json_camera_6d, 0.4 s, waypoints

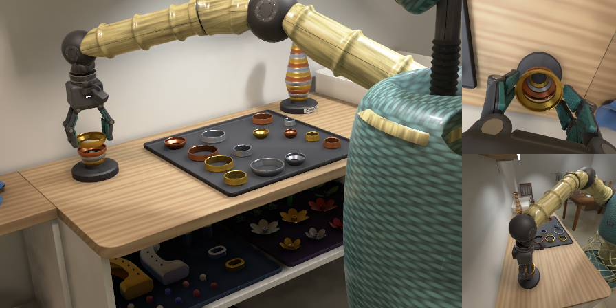R -357 -45 1695, 1 90 44, -88 22 -43, 78. Camera 669, -5 -93 -37
{"arm": {"position": [-0.357, -0.045, 1.695], "rotation": [0.479, 0.383, -0.790, -0.878, 0.220, -0.426], "gripper": 0.078}}

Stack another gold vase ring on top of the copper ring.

{"arm": {"position": [-0.356, -0.034, 1.701], "rotation": [0.570, 0.357, -0.740, -0.822, 0.252, -0.511], "gripper": 0.076}}
